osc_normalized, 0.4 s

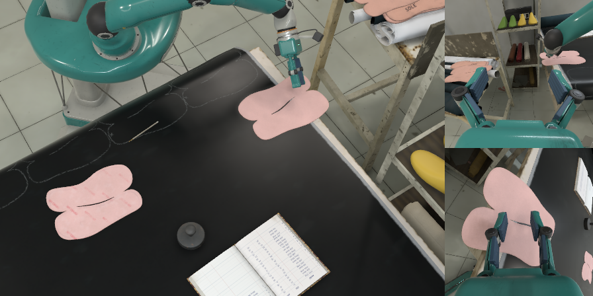R 665 -209 806, 40 -68 -62, -23 -73 65, 39. L 489 185 989, 76 -65 -7, -65 -74 -17, 96. Camera 679 -1380 2357, -10 49 -86, 98 22 1

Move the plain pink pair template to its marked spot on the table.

[0.073, 0.201, 0.016, -0.451, 0.076, 0.117, 0.20, 0.000, 0.000, 0.000, 0.000, 0.000, 0.000, -1.00]
